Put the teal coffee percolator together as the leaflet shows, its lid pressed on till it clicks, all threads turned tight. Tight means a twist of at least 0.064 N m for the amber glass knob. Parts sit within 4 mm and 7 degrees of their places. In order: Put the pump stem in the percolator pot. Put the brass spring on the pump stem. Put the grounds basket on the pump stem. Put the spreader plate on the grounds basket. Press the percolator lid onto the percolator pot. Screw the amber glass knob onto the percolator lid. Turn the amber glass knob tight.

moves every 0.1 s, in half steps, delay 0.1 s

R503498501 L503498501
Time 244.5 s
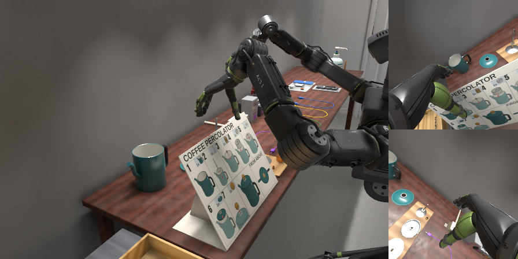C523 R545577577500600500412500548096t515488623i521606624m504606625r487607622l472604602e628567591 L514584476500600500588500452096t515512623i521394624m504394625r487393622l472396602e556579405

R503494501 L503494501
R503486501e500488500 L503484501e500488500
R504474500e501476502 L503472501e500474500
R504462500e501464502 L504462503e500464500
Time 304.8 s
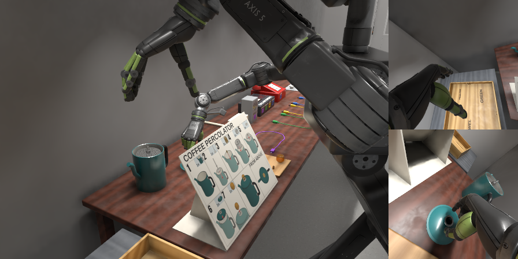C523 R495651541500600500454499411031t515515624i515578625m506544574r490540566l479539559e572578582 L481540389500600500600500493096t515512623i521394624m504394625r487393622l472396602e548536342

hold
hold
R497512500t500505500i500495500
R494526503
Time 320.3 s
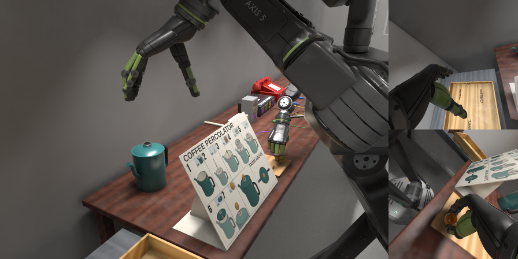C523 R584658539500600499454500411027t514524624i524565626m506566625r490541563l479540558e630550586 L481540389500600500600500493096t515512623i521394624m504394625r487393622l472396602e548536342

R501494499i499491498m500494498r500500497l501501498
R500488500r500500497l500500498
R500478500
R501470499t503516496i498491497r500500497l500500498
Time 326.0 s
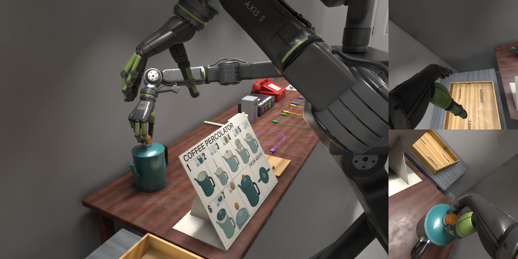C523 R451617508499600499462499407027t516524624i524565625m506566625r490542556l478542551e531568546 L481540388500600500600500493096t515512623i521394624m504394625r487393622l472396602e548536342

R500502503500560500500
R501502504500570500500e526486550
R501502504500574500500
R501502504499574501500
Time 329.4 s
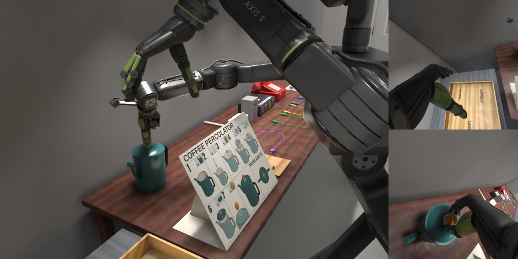C523 R450617508500600500488500599030t515523625i525567626m507568626r490543556l478542551e523563517 L481541388500600500600500493096t515512623i521394624m504394625r487393622l472396602e548536342

R504498501500474500500t500494499i499510499m500507499r500499504l500499504
R504498504500446500500t500498499i499506499r500499503l500499503e507496573
R503500506500420500500i499503500m500501500r500498507l501498506
R501500504500400500500t500502500i500499500r500499504l500499502e529494608
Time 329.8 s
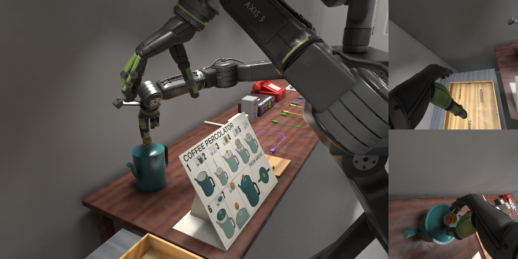C523 R451617508500600500462500592042t515518624i524575625m507575625r490542559l478541554e525562532 L480540388500600500600500493096t515512623i521394624m504394625r487393622l472396602e548535341

R503502500499388499500l501498503
R501500499499386499500r500500502l501499503e540496594
R503500500499392501500r500500502
R503498500499398501500r500500502e531496557
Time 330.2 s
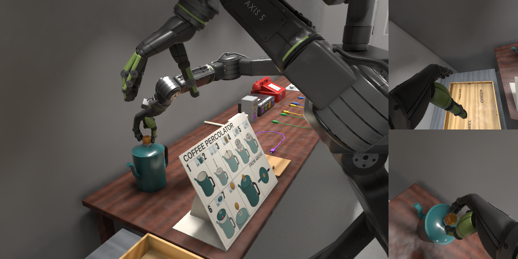C523 R451618508501600500406501534039t515520624i524574625m507574625r490541563l479539558e534562552 L481541388500600500600500493096t515512623i521394624m504394625r487393622l472396602e548536341

R500496500499406501500r500500502
R499496501499418501500l500500501
R500496503499426501500
R501498501501428501500
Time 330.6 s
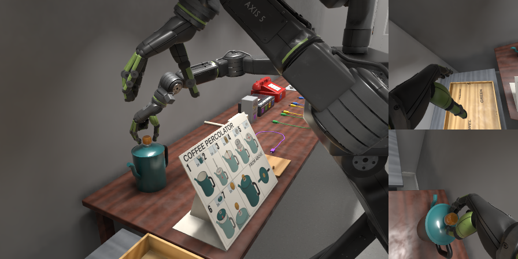C523 R451618508501600500405500468039t515520624i524574625m507574625r490541565l479539559e538563558 L481540388500600500600500493096t515512623i521394624m504394625r487393622l472396602e548536342

R501500501501428501500
R503500500500428500500
R504500501500428500500
R503498500501430501500
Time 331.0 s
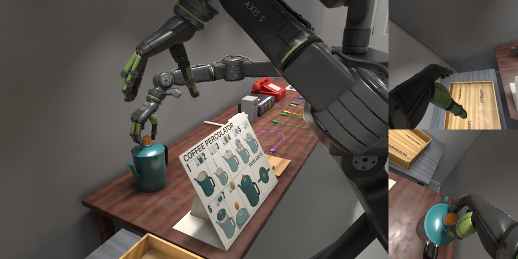C523 R451618508500600500435500424039t515520624i524574625m507574625r490541566l479539560e534568552 L481541388500600500600500493096t515512623i521394624m504394625r487393622l472396602e548536342

R504498499501440501500
R504498499500464500500
hold
hold
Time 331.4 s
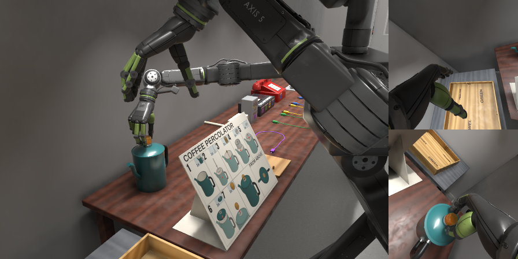C523 R450618508500600499466499406039t515520624i524574625m507574625r490541566l479539560e530568542 L480541388500600500600500493096t515512623i521394624m504394625r487393622l472396602e548536342

hold
hold
R504498501t500501500i500498500m500498500
Rt500505500i500495500m500495500
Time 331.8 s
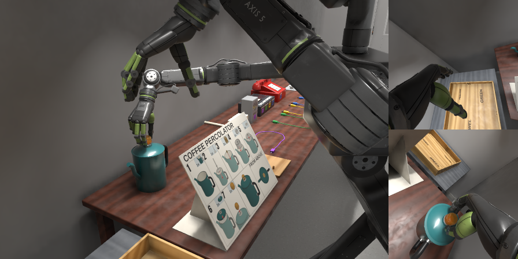C523 R451618508500600500466500406039t515520624i524574625m507573626r490541566l479539560e530568543 L481540388500600500600500493096t515512623i521394624m504394625r487393622l472396602e548536342

R504498501500502500500i500495500m500495500
R504498501500504500500t499505500i500495500m500494500
Rt500499500i500494500m500494500e499492499
R503498500500502500500m500494500
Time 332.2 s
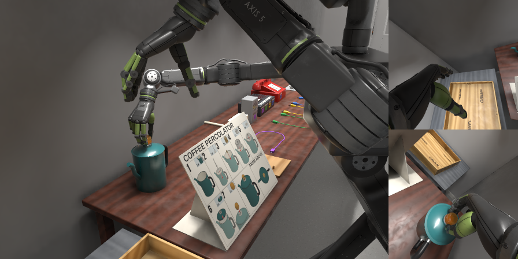C523 R451618508500600500465500406030t515522625i524567626m507567626r490541566l479539560e530567544 L481540388500600500600500493096t515512623i521394624m504394625r487393622l472396602e548536342

R501498501500508500500i500494500m500500499
R503498503500530500500t500507499i499498499m500498498
R504498504499552501500t500514498i499498499m500496498r500500498l500501498
R504498504499564501500i499497499m499495499r500500497l501500497
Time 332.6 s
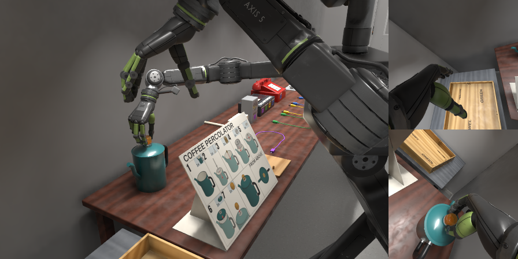C523 R451618508500600500445500416029t515522625i524566626m507566625r490541565l478539559e534567551 L480541388500600500600500493096t515512623i521394624m504394625r487393622l472396602e548536342

R503496503499568501500i499495499m499494499l501501497
R500498500499570501500t501513497i499493498m499492497r500500497l501501497
R500498500499572501500t501514497i499492498m500491497r500500497
R501498501499572499500l500500498
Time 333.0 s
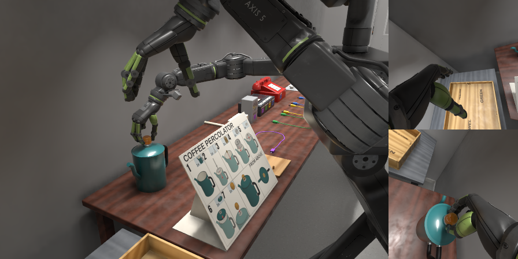C523 R451618508499600500411500455027t515524625i524566626m506566625r490541561l479540555e538563558 L481540388500600500600500493096t515512623i521394624m504394625r487393622l472396602e548536342

R501498501499572499500t501515496r500500497l500500498
R501498501497578500500l500500498
R503498500499588501500
R501498501500596500500r500501498l500501498
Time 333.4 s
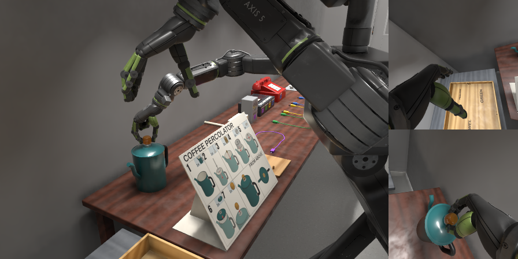C523 R451618508500600500401500513027t515524624i524566626m506566625r490541559l479540553e535561554 L480541388500600500600500493096t515512623i521394624m504394625r487393622l472396602e548536342

R501498501499606499500e460500423
R501498501499614499500
R503500500500616500500t502515497r500501499l500501499e458504388
R504500501500610500500
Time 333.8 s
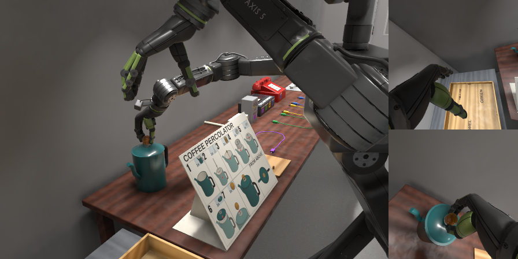C523 R450618509500600500442500582027t514523624i524565625m506566625r490542557l478541551e526561536 L480541388500600500600500493096t515512623i521394624m504394625r487393622l472396602e548536341

R507498501500588500500
R507498501499564499500
R504500501499534499500
Rt502514497m500493497r499501499
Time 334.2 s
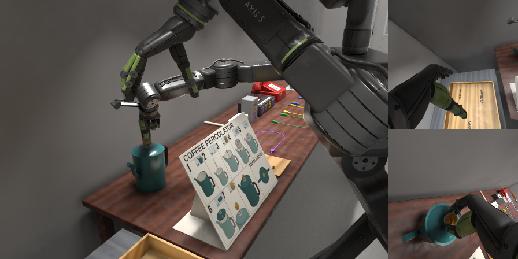C523 R450618509500600500487500599027t514524624i524565626m506566625r490542557l478542551e523563518 L480541388500600500600500493096t515512623i521394624m504394625r487393622l472396602e548536342

hold
R504498501t502511498i499495499m500494498
Rt501507499i499497499m500496499
R504498501500502500500t500502500i500499500m500499500
